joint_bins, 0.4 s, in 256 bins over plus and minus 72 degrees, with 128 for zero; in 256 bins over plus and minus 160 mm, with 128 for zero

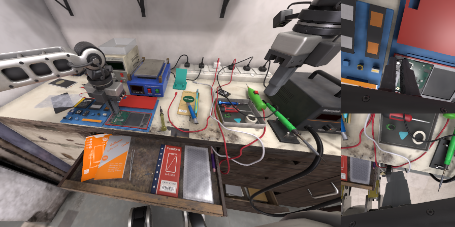R joints 139 70 -110 118 -64 105 39, 330 -300 271, 0 0 -100, 17 -98 0, 0. L joints 96 37 -96 92 -89 88 39, 489 168 115, 4 3 -100, -27 -96 -4, 9. Torso joints 229. Base. Head -8 45. Camera 120 -11 433, 70 -10 -71, -14 -99 0

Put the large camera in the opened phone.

128 128 128 128 128 128 128 1 127 128 129 126 130 129 126 19 128 128 128 128 128 128
